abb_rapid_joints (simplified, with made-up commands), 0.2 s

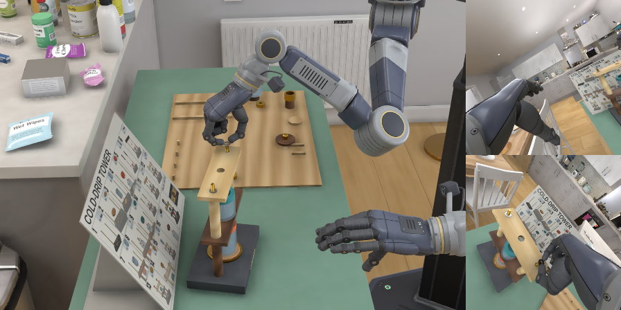R joints -12 60 56 101 -44 -91 -24, 490 -437 269, 0 0 -100, 76 -65 0, 3, tips 17 33 107, 19 57 108, 7 44 68, -10 41 60, -22 40 55. L joints 4 63 -36 39 107 -47 -67, 712 -66 289, 26 -68 -69, -43 56 -71, 96, tips 15 12 123, 21 -106 124, 4 -106 125, -13 -107 122, -28 -104 102. Torso joints 621. Base. Camera 1501 203 1013, -72 -44 -54, -50 86 -3
T_ROB_R: MoveAbsJ [-12.0,60.5,56.2,101.0,-43.6,-91.4,-24.4], v10, fine, tool0;
T_ROB_R: g_MoveTo 2.8;
T_ROB_R: Set_thumb [17.5,32.8,107.1];
T_ROB_R: Set_index [18.7,57.3,108.1];
T_ROB_R: Set_middle [6.8,44.0,67.8];
T_ROB_R: Set_ring [-9.6,41.3,60.0];
T_ROB_R: Set_little [-21.8,40.5,54.9];
T_ROB_L: MoveAbsJ [4.5,63.0,-35.9,38.6,106.5,-46.6,-67.0], v10, fine, tool0;
T_ROB_L: g_MoveTo 96.0;
T_ROB_L: Set_thumb [15.1,12.0,123.1];
T_ROB_L: Set_index [21.1,-105.7,124.2];
T_ROB_L: Set_middle [4.0,-106.2,125.3];
T_ROB_L: Set_ring [-12.5,-106.9,121.5];
T_ROB_L: Set_little [-28.1,-104.4,102.2];
Set_torso [621.1];
Set_base [0.0,0.0,0.0];

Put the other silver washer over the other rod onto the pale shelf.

T_ROB_R: MoveAbsJ [-12.3,59.7,56.7,101.0,-43.1,-90.9,-24.2], v30, fine, tool0;
T_ROB_R: g_MoveTo 0.4;
T_ROB_R: Set_thumb [17.5,36.1,105.9];
T_ROB_R: Set_index [18.9,52.7,105.3];
T_ROB_R: Set_middle [6.8,44.1,67.0];
T_ROB_R: Set_ring [-9.7,41.3,59.9];
T_ROB_R: Set_little [-21.5,40.5,55.1];
Set_base [0.1,0.1,0.0];
